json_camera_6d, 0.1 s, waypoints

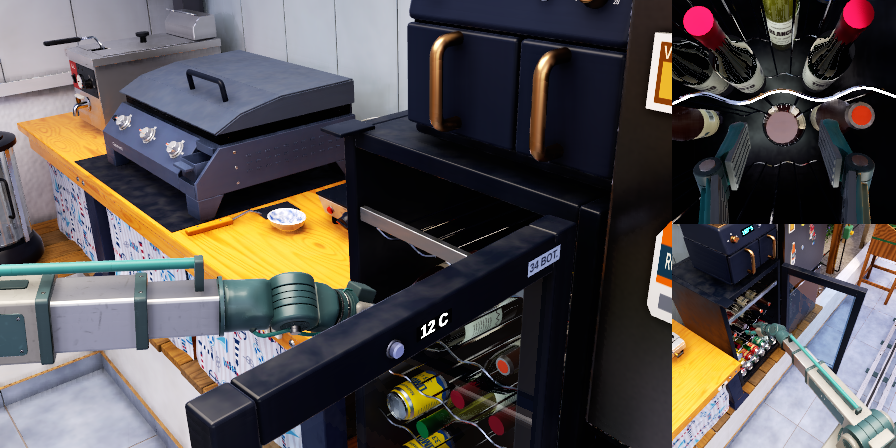R 102 160 1201, 72 22 66, -59 -30 75, 56. Base. Camera 981, -5 -91 -41
{"arm": {"position": [0.102, 0.160, 1.201], "rotation": [-0.362, 0.928, 0.090, -0.594, -0.304, 0.745], "gripper": 0.056}, "base": [0.000, 0.000, 0.000]}

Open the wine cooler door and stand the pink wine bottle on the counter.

{"arm": {"position": [0.143, 0.155, 1.229], "rotation": [-0.362, 0.928, 0.090, -0.594, -0.304, 0.745], "gripper": 0.056}, "base": [0.000, 0.000, 0.001]}
